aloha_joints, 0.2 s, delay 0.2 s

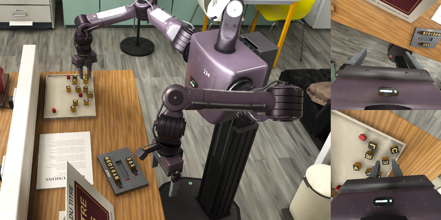R joints 116 82 -132 77 -75 7 -17, 403 -583 875, 0 0 -100, -98 -20 0, 33. L joints 157 45 -147 101 -82 40 126, 457 331 1127, 0 0 -100, 0 -100 0, 110. Torso joints 715. Base. Camera 881 973 2029, -41 -65 -64, -89 45 10
[2.732, 0.785, -2.560, 1.767, -1.434, 0.694, 2.208, 1.00, 2.022, 1.423, -2.297, 1.341, -1.313, 0.128, -0.293, 0.30, 0.715, 0.000, 0.000, 0.000]

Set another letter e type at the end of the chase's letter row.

[2.731, 0.784, -2.560, 1.767, -1.434, 0.694, 2.208, 1.00, 1.987, 1.408, -2.304, 1.331, -1.273, 0.141, -0.284, 0.30, 0.715, 0.000, 0.000, 0.000]
